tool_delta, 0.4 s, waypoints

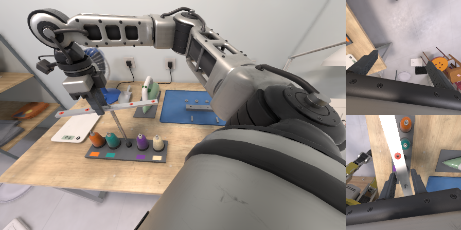R -236 251 287, 0 100 0, -20 0 98, 33. L -510 125 -139, 0 100 0, -63 0 -78, 110. Base. Head -51 45. Camera 521, 0 71 71, 100 0 0

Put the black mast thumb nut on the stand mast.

R488501488500501505500
